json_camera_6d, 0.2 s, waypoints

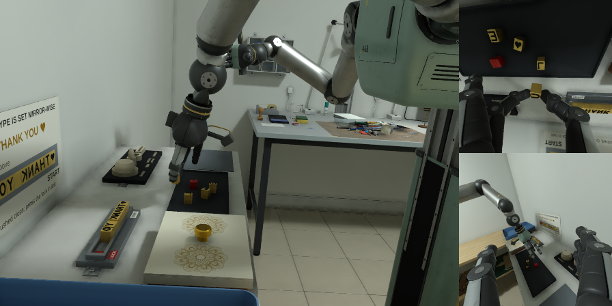R -12 -277 1077, -45 28 -85, -89 -6 45, 126, tips 0 -75 145, 23 74 147, 0 74 147, -23 74 147. L -121 44 832, -33 86 39, -15 36 -92, 13, tips 0 16 144, 23 -90 140, 0 -15 146, -23 -90 139. Base. Camera 1152, 7 -96 -27
{"right": {"position": [-0.012, -0.277, 1.077], "rotation": [-0.071, -0.958, -0.278, -0.891, -0.065, 0.449], "gripper": 0.126, "thumb": [0.000, -0.075, 0.145], "index": [0.023, 0.074, 0.147], "middle": [0.000, 0.074, 0.147], "ring": [-0.023, 0.074, 0.147]}, "left": {"position": [-0.121, 0.044, 0.832], "rotation": [0.931, 0.364, -0.010, -0.152, 0.364, -0.919], "gripper": 0.013, "thumb": [0.000, 0.016, 0.144], "index": [0.023, -0.090, 0.140], "middle": [0.000, -0.015, 0.146], "ring": [-0.023, -0.090, 0.139]}, "base": [0.000, 0.000, 0.000]}

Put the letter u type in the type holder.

{"right": {"position": [-0.013, -0.276, 1.077], "rotation": [-0.069, -0.958, -0.280, -0.891, -0.067, 0.449], "gripper": 0.126, "thumb": [0.000, -0.075, 0.145], "index": [0.023, 0.074, 0.147], "middle": [0.000, 0.074, 0.147], "ring": [-0.023, 0.074, 0.147]}, "left": {"position": [-0.150, 0.054, 0.752], "rotation": [0.834, 0.113, 0.540, 0.480, 0.334, -0.811], "gripper": 0.001, "thumb": [0.000, 0.009, 0.141], "index": [0.023, -0.083, 0.143], "middle": [0.000, -0.004, 0.142], "ring": [-0.023, -0.087, 0.141]}, "base": [-0.001, 0.000, 0.000]}
